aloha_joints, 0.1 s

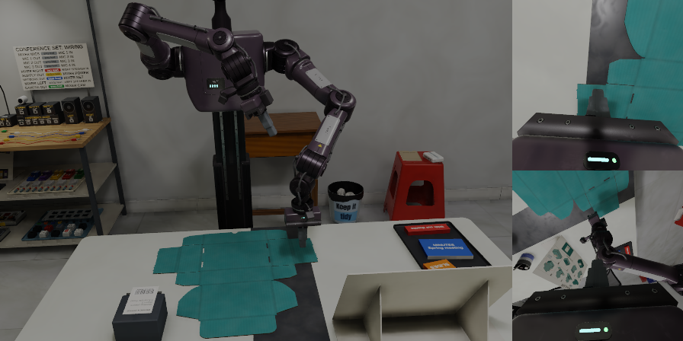R joints 123 6 -116 85 -40 35 -65, 513 130 477, 3 44 -90, -94 32 13, 0. L joints 55 35 -82 68 -66 -21 116, 500 220 89, 0 0 -100, -1 -100 0, 0. Torso joints 876. Base. Camera 1690 23 846, -92 4 -38, 7 100 -4
[0.960, 0.612, -1.427, 1.195, -1.159, -0.370, 2.032, 0.00, 2.144, 0.110, -2.020, 1.475, -0.695, 0.605, -1.126, 0.00, 0.876, 0.000, 0.000, 0.000]

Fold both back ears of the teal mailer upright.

[0.960, 0.613, -1.427, 1.196, -1.159, -0.370, 2.032, 0.00, 2.028, 0.156, -1.953, 1.453, -0.748, 0.503, -0.833, 0.00, 0.876, 0.000, 0.000, 0.000]
